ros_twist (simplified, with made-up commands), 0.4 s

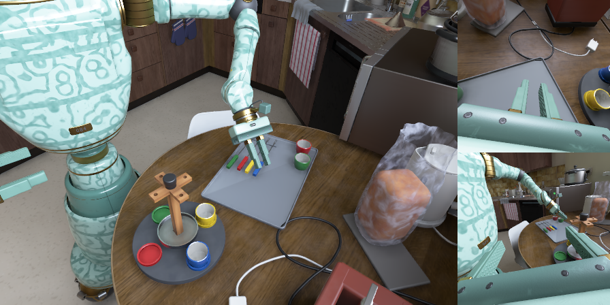R 376 -107 262, -22 97 -7, 97 22 11, 110. L 481 403 116, 72 -4 -69, -4 -100 1, 20. Base. Camera 938 8 648, -65 41 -64, 52 85 1

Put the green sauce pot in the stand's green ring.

right_twist: {linear: {x: 0.000, y: 0.000, z: 0.000}, angular: {x: 0.00, y: 0.00, z: 0.00}}
right_gripper: {position: 0.110}
left_twist: {linear: {x: -0.020, y: 0.238, z: 0.001}, angular: {x: 0.02, y: -0.01, z: 0.63}}
left_gripper: {position: 0.020}
cmd_vel: {linear: {x: 0.000, y: 0.000}, angular: {z: 0.000}}
